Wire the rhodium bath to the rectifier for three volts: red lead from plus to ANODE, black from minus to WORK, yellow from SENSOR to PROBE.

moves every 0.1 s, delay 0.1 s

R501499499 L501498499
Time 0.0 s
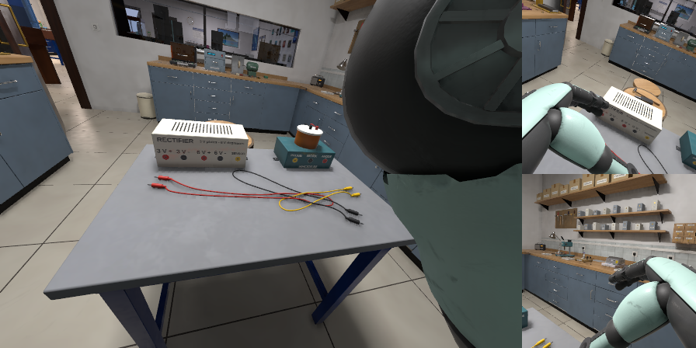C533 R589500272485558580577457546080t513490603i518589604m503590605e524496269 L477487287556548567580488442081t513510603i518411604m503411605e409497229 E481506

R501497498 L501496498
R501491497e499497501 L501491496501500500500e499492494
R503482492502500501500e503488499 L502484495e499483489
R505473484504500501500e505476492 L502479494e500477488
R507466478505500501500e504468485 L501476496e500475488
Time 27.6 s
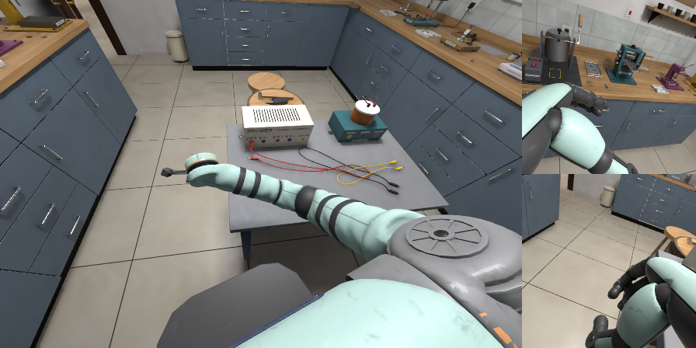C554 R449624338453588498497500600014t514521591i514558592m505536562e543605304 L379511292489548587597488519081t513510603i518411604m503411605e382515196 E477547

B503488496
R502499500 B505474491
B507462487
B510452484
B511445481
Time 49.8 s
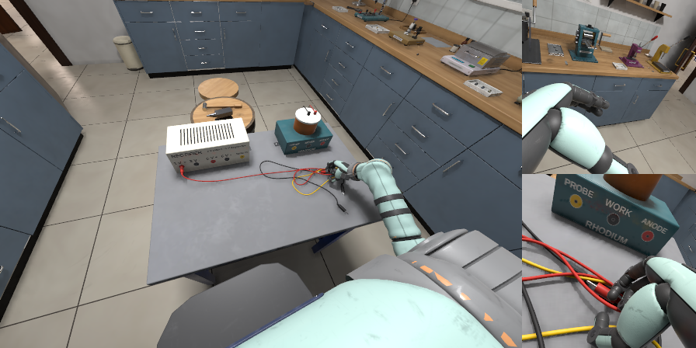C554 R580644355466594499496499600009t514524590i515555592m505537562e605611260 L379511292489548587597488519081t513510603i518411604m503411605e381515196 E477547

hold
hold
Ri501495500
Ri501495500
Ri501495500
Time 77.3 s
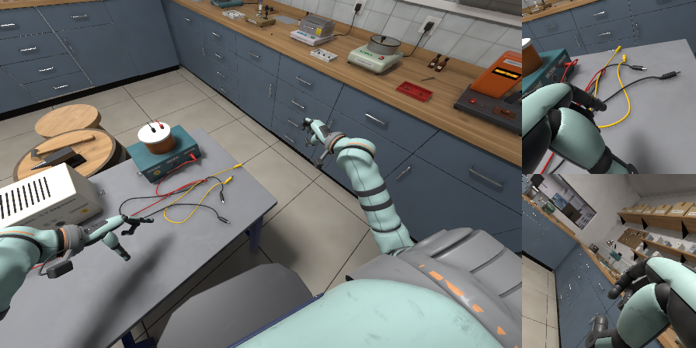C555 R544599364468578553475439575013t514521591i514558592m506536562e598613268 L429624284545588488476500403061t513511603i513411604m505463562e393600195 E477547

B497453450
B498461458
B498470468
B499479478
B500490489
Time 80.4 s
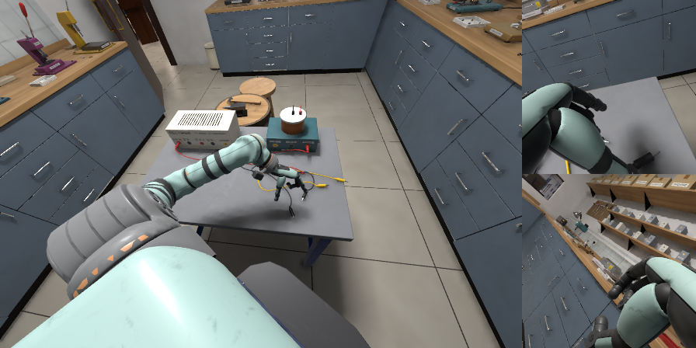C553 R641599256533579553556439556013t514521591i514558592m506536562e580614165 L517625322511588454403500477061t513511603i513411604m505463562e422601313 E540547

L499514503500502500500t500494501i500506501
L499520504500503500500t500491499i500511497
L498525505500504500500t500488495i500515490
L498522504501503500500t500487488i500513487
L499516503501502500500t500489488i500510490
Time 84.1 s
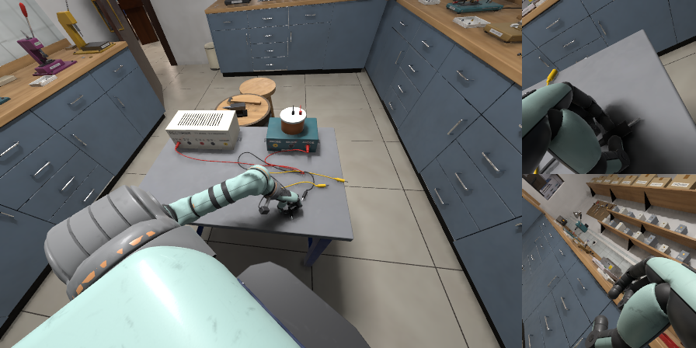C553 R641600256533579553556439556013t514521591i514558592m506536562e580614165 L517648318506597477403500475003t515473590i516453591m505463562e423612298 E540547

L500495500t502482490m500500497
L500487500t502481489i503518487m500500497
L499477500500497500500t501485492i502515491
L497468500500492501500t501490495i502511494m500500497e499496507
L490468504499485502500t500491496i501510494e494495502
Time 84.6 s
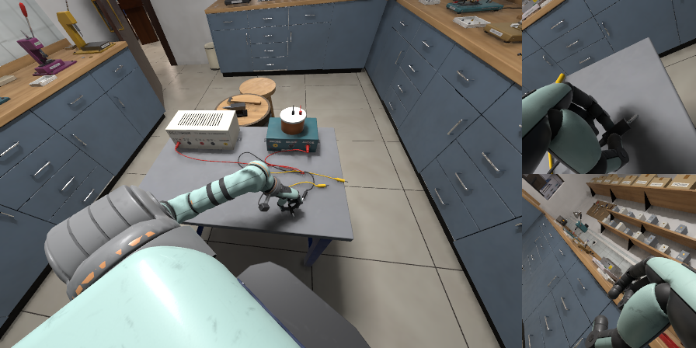C553 R641599256533579553556439556013t514521591i514558592m506536562e580614165 L517641318507597477404500472001t515472590i516453592m505463558e423611300 E540547

L477477511498478503500t501489494i503512492m500500497e484492495
L466487518497474503500t501487493i502513491e476491487
L460494521496473502500t502485491i500515489m500500498e474492482
L458499523496473502500t503483490i503516488m500499498e475492479
L458500523497473503500t503481489i504518487e478492479
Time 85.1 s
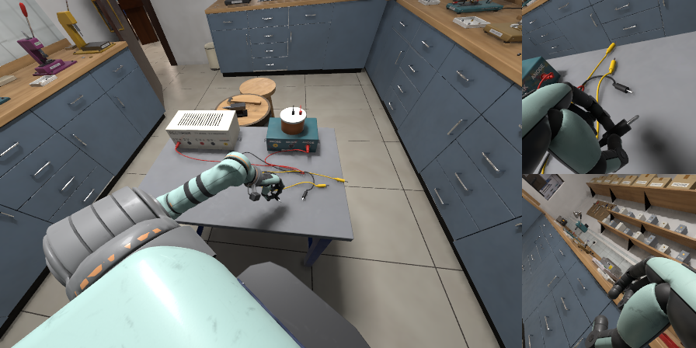C553 R641599256533578553556439556013t514521591i514558592m506536562e581614165 L502632326513596476426494434002t515472590i516454592m505463554e413607296 E540547

L458500522497473503500e482493480
L458500522497473503500i504517487e485494481
L457500522497473503500
L457500522496472502500
L457501523496472502500
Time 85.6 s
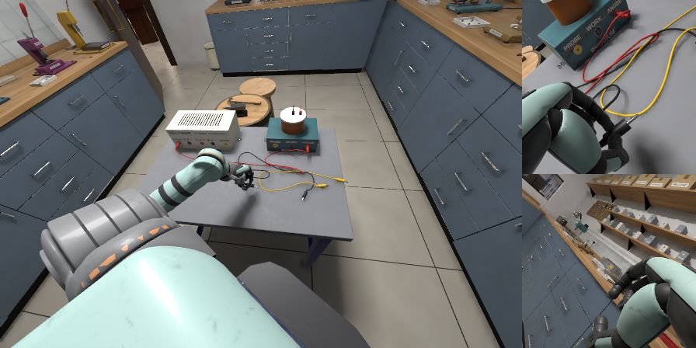C553 R641600256533578553556439556013t514521591i514558592m506536562e581615165 L479632339521595478468485406002t515472590i516454592m505462553e403603285 E540547

L458500523497473502500
L457500522497473502500e496498492
L457500522496473501500e498500494
L457500522496473500500
L458500522497472500500
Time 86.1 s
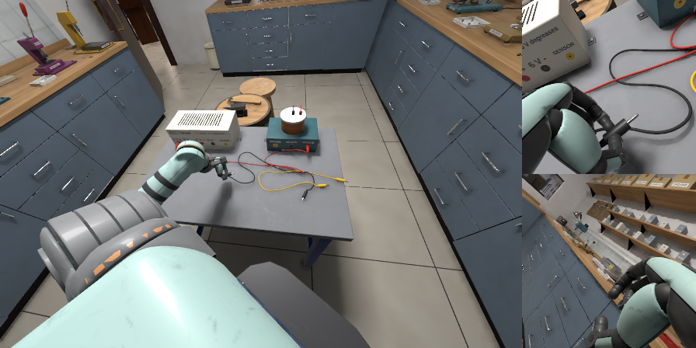C553 R641600256533578553556439556013t514521591i514558592m506536562e581615165 L456632352530594484519477404002t516472591i516454592m505462553e400601280 E540547

L458500522497472499500
L457500521497473499500
L458500521497473499500
L458500521497473498500
L458499522497473498500
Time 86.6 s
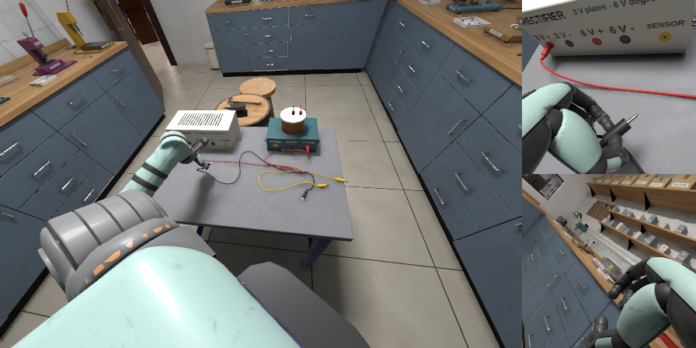C553 R641599256533578553556439556013t514521591i514558592m506536562e581615165 L433633364539592496562470428002t516472591i516454592m505462553e399599282 E540547

L458499521497472498500
L458499521497472498500
L458500521497473498500e505498519
L461502522497475498500
L466507524498477498500
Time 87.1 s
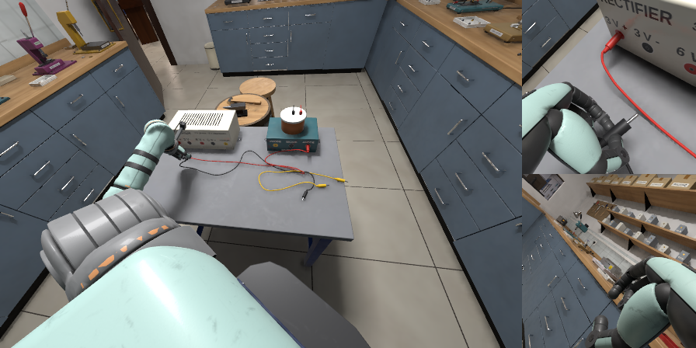C553 R641599256533579553556439556013t514521591i514558592m506536562e581614165 L411633377542590511588463469002t516472591i516454592m505462553e400596290 E540547

L476511523499483499500
L490515518499492500500
L498512511500497501500
L500505504
hold
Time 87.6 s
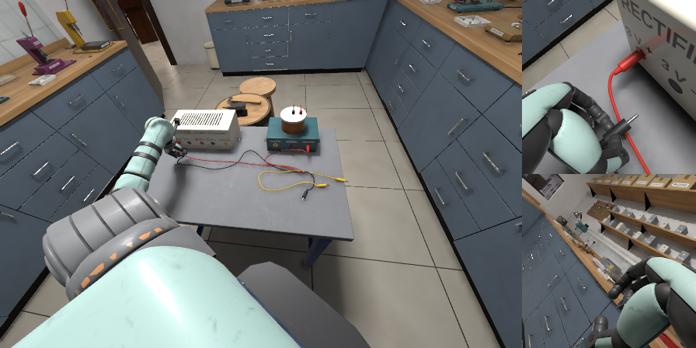C553 R641599256533579553556439556013t514521591i514558592m506536562e581614165 L402639387541590517591460489002t516472591i516454592m505462553e405595301 E540547

hold
hold
hold
L501498507501503500500
L501497516502505500500t501481489i504518486
L501497518502504500500
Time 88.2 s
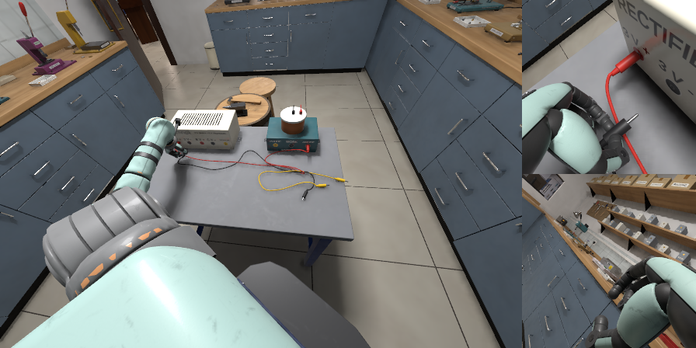C553 R641599256533578553556439556013t514521591i514558592m506536562e581614165 L403639388541590517591461487002t516472591i516454592m505462553e406595302 E540547

L501497517502503500500t502479488i505519486
L501498514502502500500
L501497511
L501497509
L501498507500499500500
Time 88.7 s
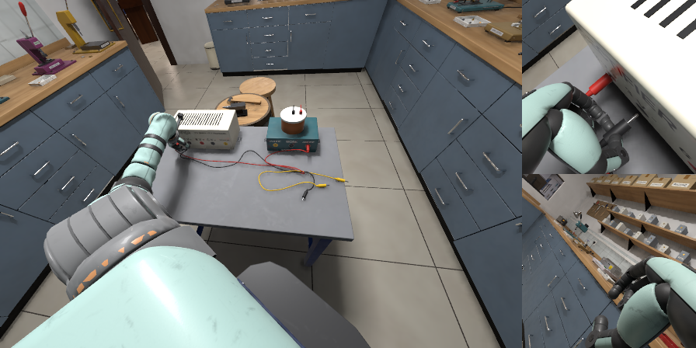C553 R641599256533579553556439556013t514521591i514558592m506536562e581614165 L403639397542589517590461481002t516472591i515454593m505462553e409593310 E540547

L502498506499498500500
L502498507499497500500
L502497508500497500500
L502497508500498500500
L503498509
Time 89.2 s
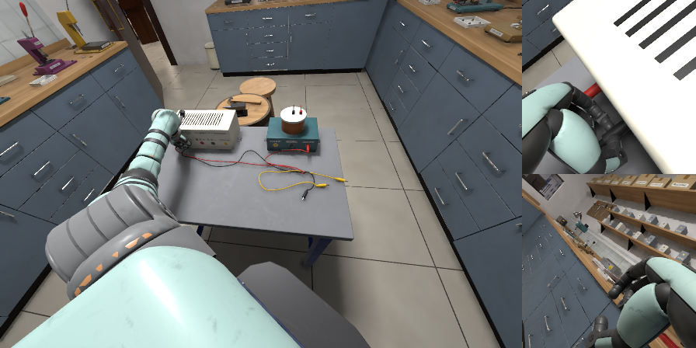C553 R641599256533578553556439556013t514521591i514558592m506536562e581614165 L403639401541589518591461485001t514471591i515453593m505462553e412591315 E540547

L503498510500499500500
hold
L502498505
hold
hold
L502499503501502500500
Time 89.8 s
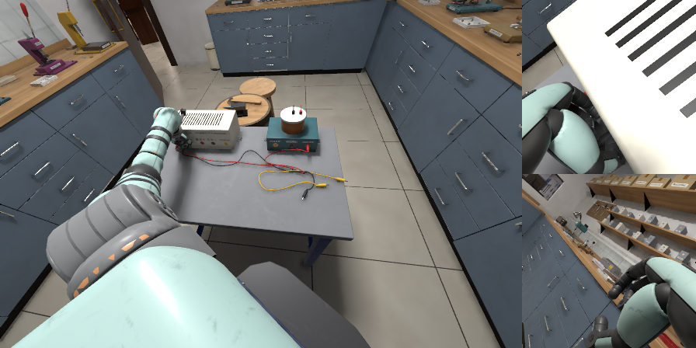C553 R641599256533578553556439556013t514521591i514558592m506536562e581615166 L404639404541590518591461487001t512471591i515453593m505462553e414590318 E540547

L501499500501503500500
L500499498501504500500
L500499496501504499500
L500499496501502499500
hold
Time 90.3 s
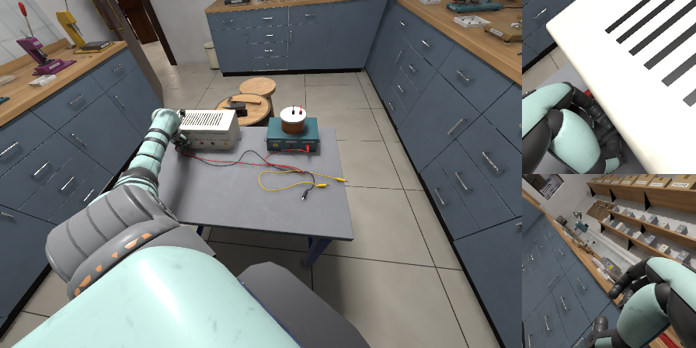C553 R641599256533579553556439556013t514521591i514558592m506536562e581614165 L403639402542589517590461482001t514471591i515453593m505462553e412591315 E540547

L501498498
hold
Lt501485491i503516489
L500498498t500494497i501506497
Lt500501500i500499500
Lt500501500
Lt500502500i500498500
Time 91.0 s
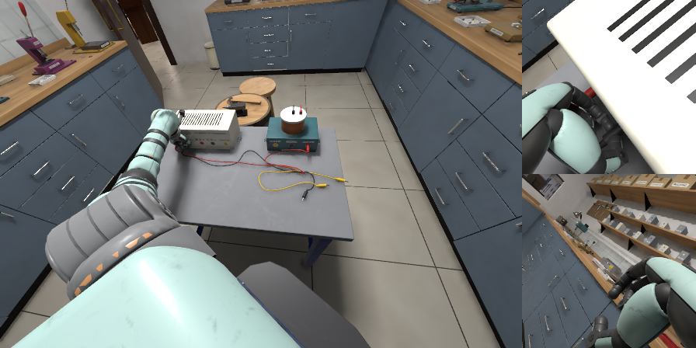C553 R641599256533579553556439556013t514521591i514558592m506536562e581614165 L403639401542589518590461482002t515472591i515453593m505462553e412591314 E540547

Lt500502500i500498500
Lt499506500i499493499m500500501
Lt499509499i499488498m500501505
Lt499507500i498488498m500502506
Lt500502499i499490498m500501506
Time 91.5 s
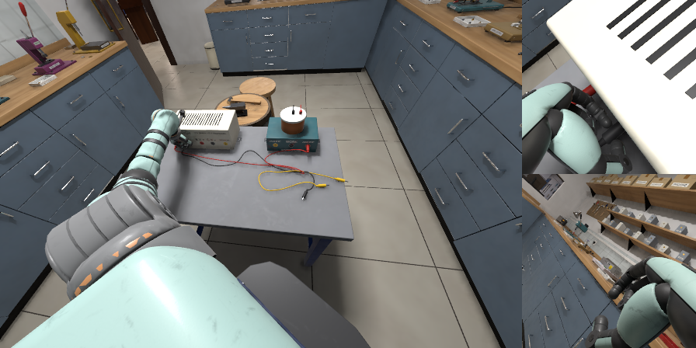C553 R641599256533579553556439556013t514521591i514558592m506536562e581614165 L404639401542589518590461481013t514479591i515446591m505463555e412591314 E540547

L497497499t500499500i499492499m500500505
L493491497t500498500
L489483494
L489474487i499498501m500500501
L493468480500503500500i500503501m500500501
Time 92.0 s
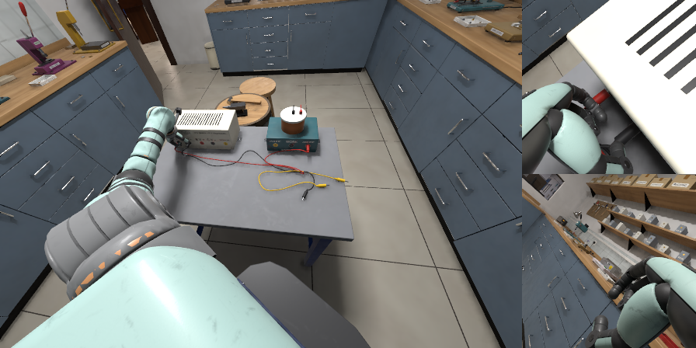C553 R641599256533578553556439556013t514521591i514558592m506536562e581614164 L401634399542589518590461482017t514479591i514437590m505463561e410590313 E540547

L509474477502513500500i500505501
L526484477503522500500
L535493480503526499500i500503500
L538498484504528499500
L539500486504529499500i500501500
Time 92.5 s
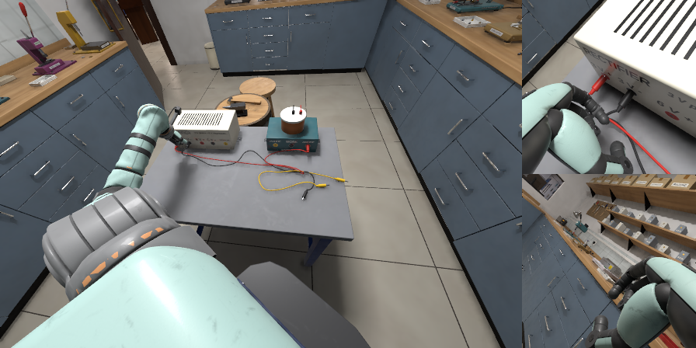C553 R641599256533578553556439556013t514521591i514558592m506536562e581614165 L412625389546589508579463451014t514479591i514442591m505463562e402592302 E540547

L539501486504528499500
L540501485504528499500
L541500485504529499500
L540500486504529499500
L541501486504528499500e508509499
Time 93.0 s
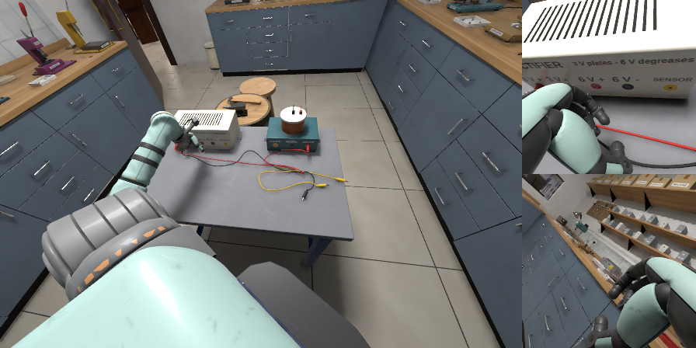C553 R641599256533579553556439556013t514521591i514558592m506536562e581614165 L433626381545589490543469415014t514479591i514442591m505463562e403597296 E540547

L541500486504528499500e510509501
L541500486503528498500e509507503
L540500486503528498500e509506506
L541500486503529497500
L541501486503529497500
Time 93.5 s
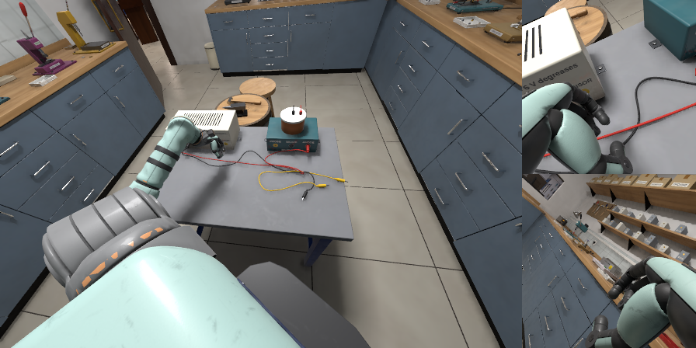C553 R641599256533579553556439556013t514521591i514558592m506536562e581614165 L455627373536589474493475403014t514479591i514442591m505463562e407601297 E540547

L541501486503528497500
L541500486502528497500e517505514
L541500485501528496500e519505516
L541501485501528496500e520504517
L541501486501528496500e523504519
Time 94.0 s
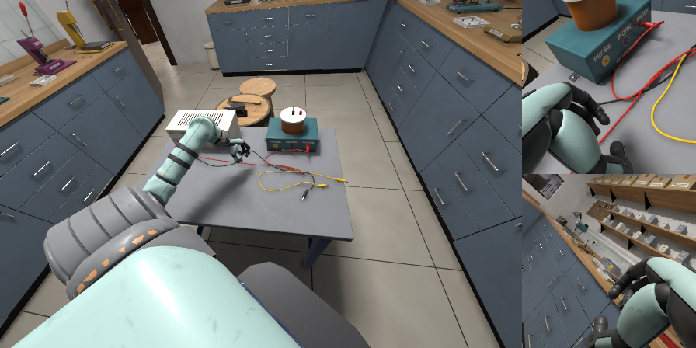C553 R641599256533579553556439556013t514521591i514558592m506536562e581614165 L477629365524589461443480420014t514479591i514442591m505463562e414603303 E540547

L541500486501528496500e525503520
L540500485500528496500e528502520
L540500485500528496500
L540500486500528495500
L540500486499527495500
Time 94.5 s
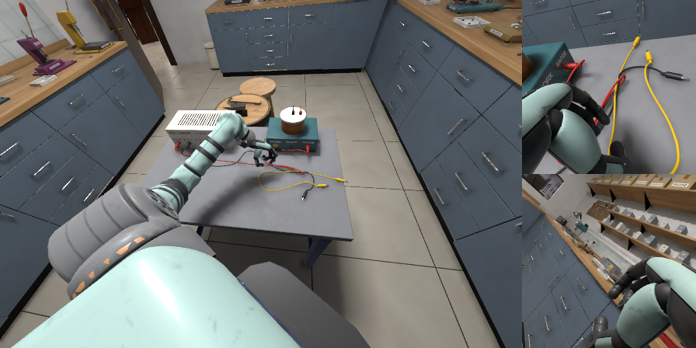C553 R641599256533579553556439556013t514521591i514558592m506536562e581614165 L499630358506588454409486461014t514479591i514442591m505463562e428604314 E540547

L540500485499527496500
L540500485500527496500e544498516
L540499485500527495500e547497514
L540500484499527495500e548493513
L539501485499527496500e550490511
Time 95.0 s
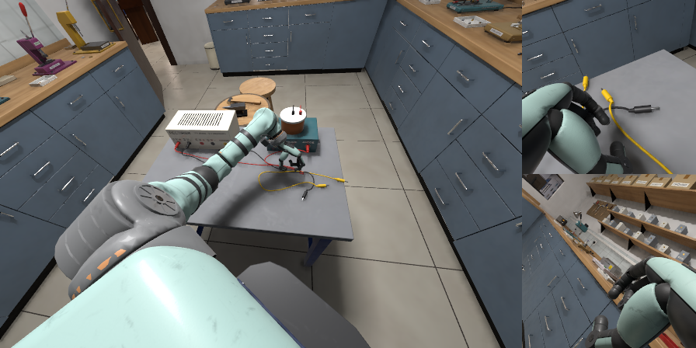C553 R641599256533579553556439556013t514521591i514558592m506536562e580614165 L521631350489588453401494513014t514479591i514442591m505463562e450603324 E540547

L538503484500526496500e551489506
L533508484500524496500
L518514487500515498500
L504517490501505499500
L498510494
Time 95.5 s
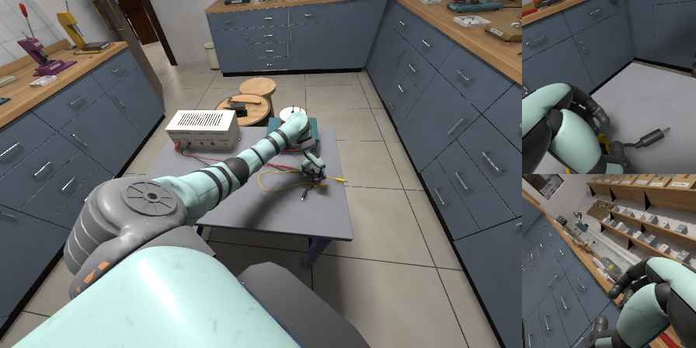C553 R641600256532579553556439556013t514521591i514558592m506536562e580614165 L536637343476588459414500550014t514479591i514442591m505463562e474598326 E540547

hold
L499499500
hold
L499499500500499500500
L499498500500495500500
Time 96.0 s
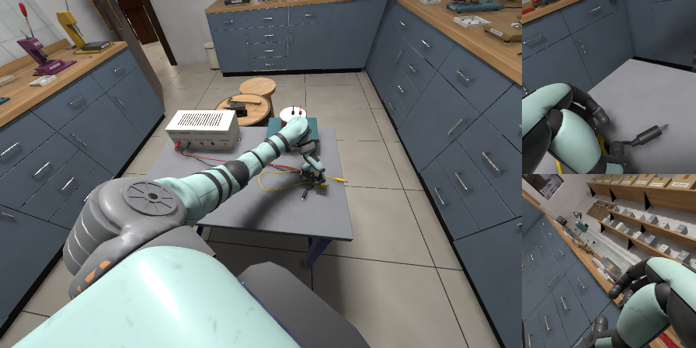C553 R641599256533579553556439556013t514521591i514558592m506536562e580614165 L536639342477588460413500550014t514479591i514442591m505463562e474600325 E540547

L499498500500489500500
L498499500500482500500
L499498501500476499500
L499499501500474499500
L499499500500473500500e480518481
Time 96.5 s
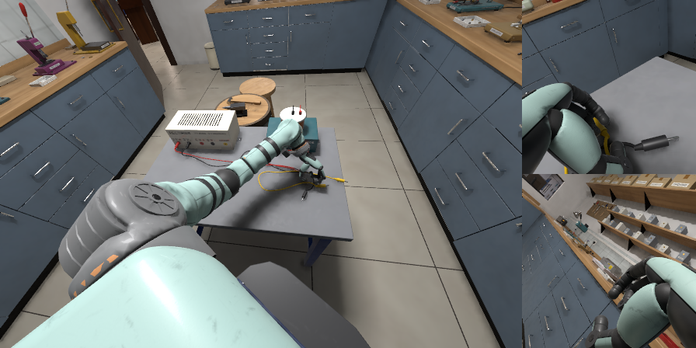C553 R641599256533578553556439556013t514521591i514558592m506536562e580614165 L537639342490589454402500521014t514479591i514442591m505463562e466605322 E540547

L499499500500473500500
L499499500500473500500
L499499500500473499500
L499499499500472499500e488517475
L500499499500473500500
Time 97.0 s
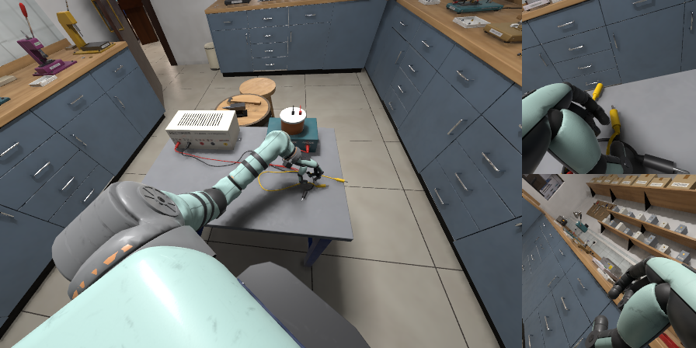C553 R641600256533578553556439556013t514521591i514558592m506536562e580614165 L538639343514588456405500469014t514479591i514442591m505463562e456614311 E540547

L500498499500473500500
L500498499500473499500e499513471
L500499499500473499500
L500499499500473500500
L500499498500473501500e503508477
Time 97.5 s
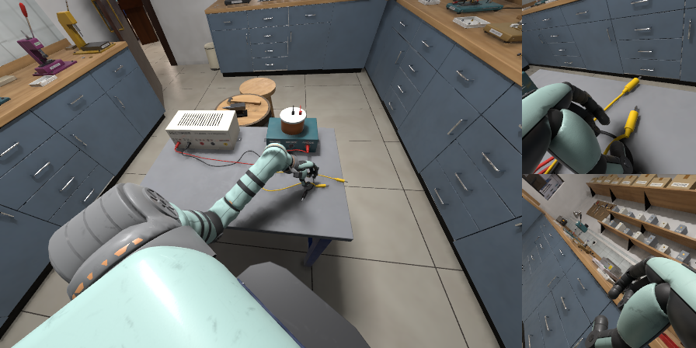C553 R641600256533578553556439556013t514521591i514558592m506536562e580614165 L539639343536588468433500425014t514479591i514442591m505463562e453622296 E540547

L500499498500473501500e500505483
L500500498501473500500e500504489
L501499498501473500500e502503491
L501499499500475500500e507502493
L501499499500480500500e507501496
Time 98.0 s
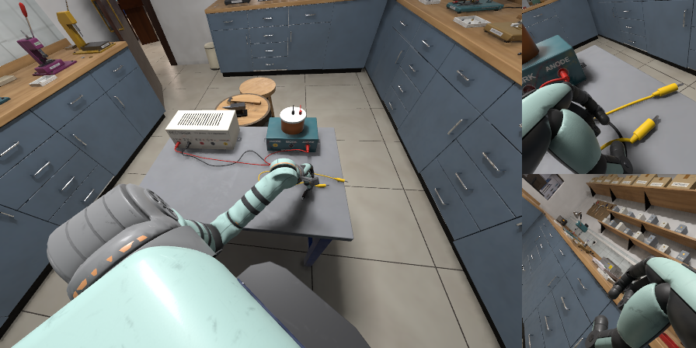C553 R641599256533578553556439556013t514521591i514558592m506536562e580615165 L539638343546588490479500402014t514479591i514442591m505463562e454625287 E540547

L500499499500486500500e506500499
L500498499500492500500
hold
hold
L499499500
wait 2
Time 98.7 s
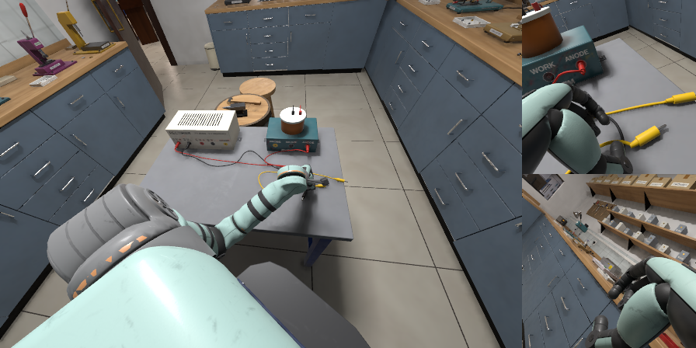C553 R641600256533578553556439556013t514521591i514558592m506536562e580614165 L540639344547588498497500400014t514479591i514442591m505463562e457625285 E540547

L503501499500500504500e503498510
L508504498500499509500e509496517
L514508498501498513500e519494520
L517510497501497515500e525492521
L514510497500498513500e520491519
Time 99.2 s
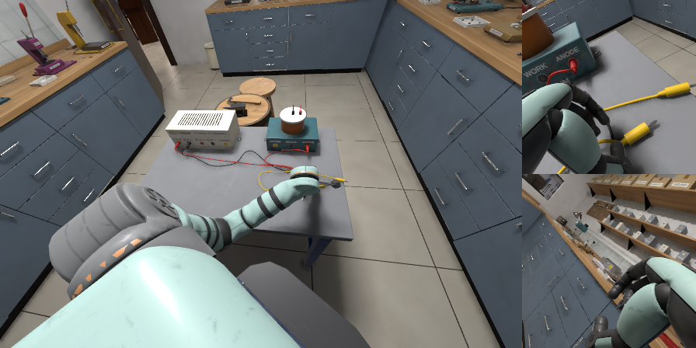C553 R641599256533579553556439556013t514521591i514558592m506536562e580614165 L544642343534594500499500400014t514479591i514442591m505463562e461623291 E540547

L508510498500499508500e511493515
L503509499e503496509
L500507500
L499503500
hold
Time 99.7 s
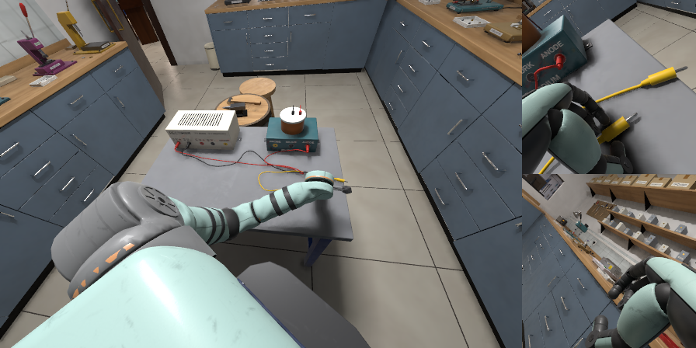C553 R641599256533578553556439556013t514521591i514558592m506536562e580614165 L547648342524597501501501400014t514479591i514442591m505463562e467620297 E540547

hold
hold
Lt501495500i501505500
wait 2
Li500505500
Lt500499500
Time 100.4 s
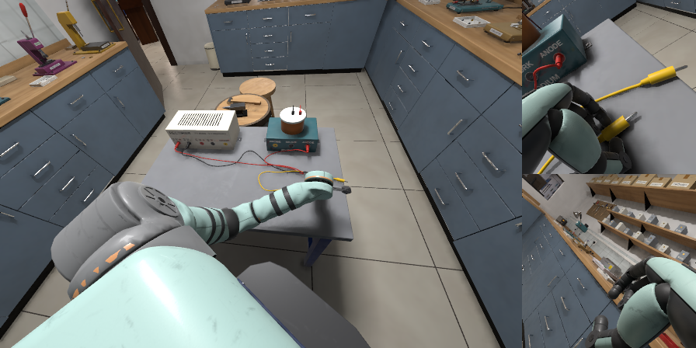C553 R641600256533578553556439556013t514521591i514558592m506536562e580614165 L547648342524597501501500400008t515475591i515447591m505463562e466621297 E540547

Lt500499500i501505500
Lt500498500i501505500
Lt500497500i501505500
Lt500498498i500503498
Lt501491494i502509494m500500498
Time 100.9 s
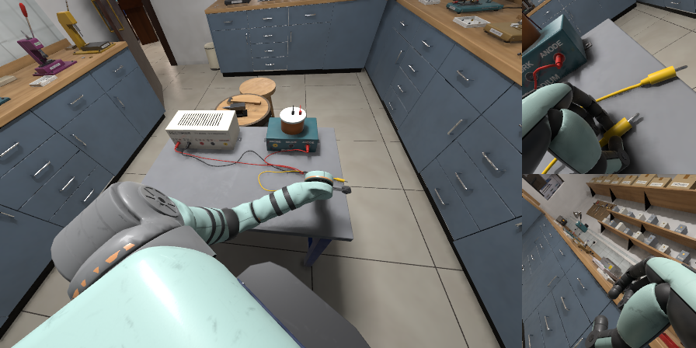C553 R641600256533578553556439556013t514521591i514558592m506536562e580614165 L547648342524597501501500400003t515473591i516452592m505463562e466621297 E540547

Lt502484490i503514489m500500497
Lt502482490i503516489
L499495500t502481490i502517488m500500497
L499487500m500500497
L498477498500501500500
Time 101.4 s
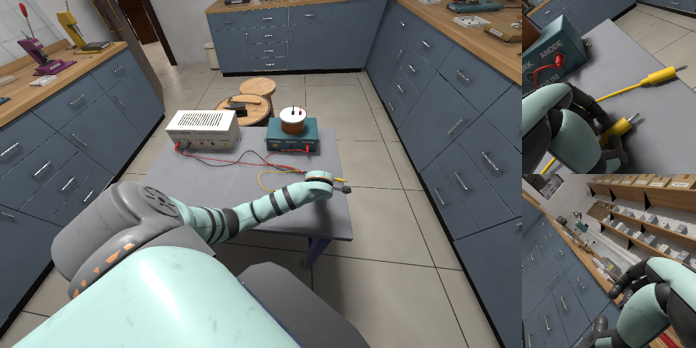C553 R641600256533578553556439556013t514521591i514558592m506536562e580614165 L547647342524597501501500400002t515472590i516453591m505463559e466621297 E540547

L496469495500503500500i504518487m500500497e502498503
L489472485500508500500e490500503
L480484472500515500500e473504497
L473494463500520500500m500500498e460505494
L471499460500521500500e455502495
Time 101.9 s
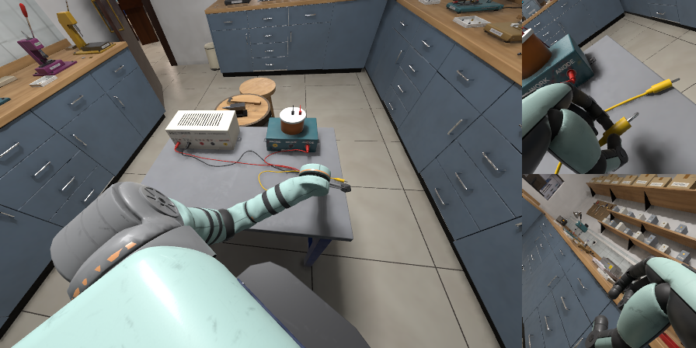C553 R641600256532579553556439556013t514521591i514558592m506536562e580614165 L543635335524597498488501401000t515471590i516453592m505463555e461621297 E540547

L473503461499521500500e455497497
L474506463499520500500m500499499e456493499
L480513471499516500500
L489522485499509501500
L496524495
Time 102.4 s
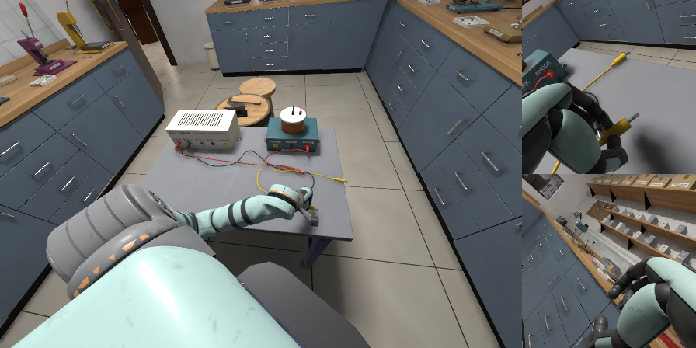C553 R641599256533578553556439556013t514521591i514558592m506536562e581614165 L530638316522597490454501411001t515471590i516453592m505463553e438620295 E540547

L498519499
L499512499
hold
hold
hold
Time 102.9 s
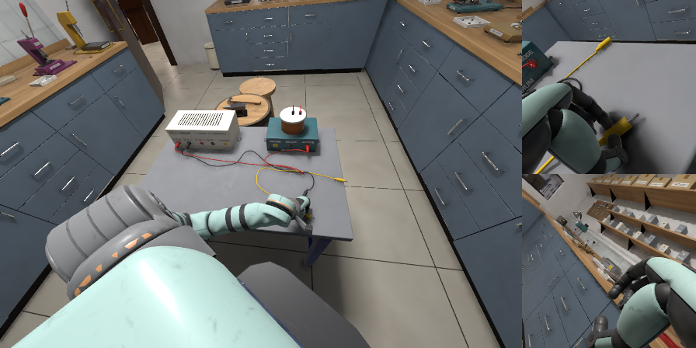C553 R641599256533579553556439556013t514521591i514558592m506536562e580614165 L529647314521597488451500413001t515471590i516453592m505462553e435619294 E540547

L499499500t501490495i502510494
Lt500500499i500501500
Lt500501500i500499500
Lt500502500i500498500
Lt500502500i500498499
Lt500503500i500498500
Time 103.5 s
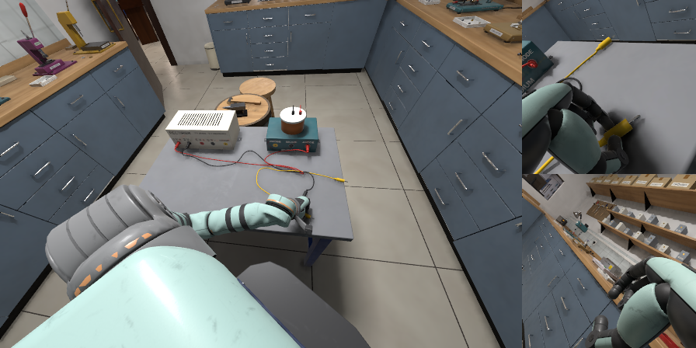C553 R641599256533578553556439556013t514521591i514558592m506536562e580614165 L529647314521597488451500413004t515473590i515451592m505462553e435619294 E540547

Lt500508501i499491499m500501503
Lt500505501m500500505
Lt500503500m500500505
Lm500500505
L499494500m500501504
